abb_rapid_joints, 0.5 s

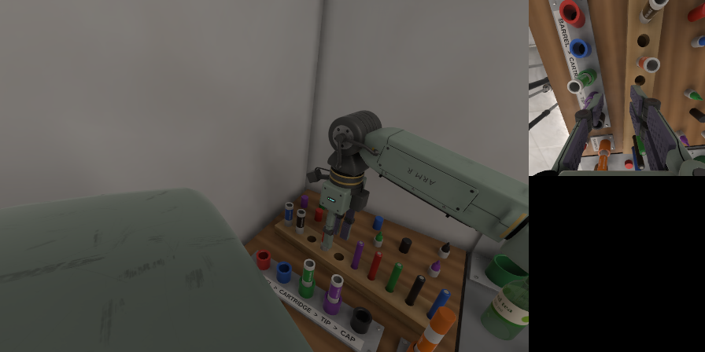R joints 2 105 -78 100 -72 99 -5, 532 378 951, 0 0 -100, 96 29 -1, 38. Torso joints 612. Base. Camera 198 80 1364, 39 76 -52, 89 -46 0
MoveAbsJ [1.7,105.5,-78.0,100.4,-72.2,98.6,-5.1], vmax, fine, tool0;
g_MoveTo 38.3;
Set_torso [611.9];
Set_base [0.0,0.0,0.0];

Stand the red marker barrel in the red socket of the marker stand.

MoveAbsJ [-7.5,104.3,-82.9,85.4,-76.3,97.8,-12.0], vmax, fine, tool0;
Set_base [0.0,-0.2,0.0];
